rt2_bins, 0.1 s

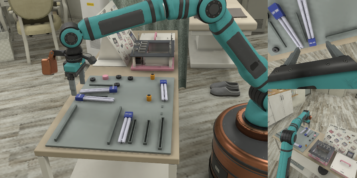R 720 638 70, 2 1 -100, -36 93 0, 90. Camera -35 1363 610, 48 -73 -48, -85 -53 -5

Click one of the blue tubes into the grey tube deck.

0 128 128 128 128 128 128 47
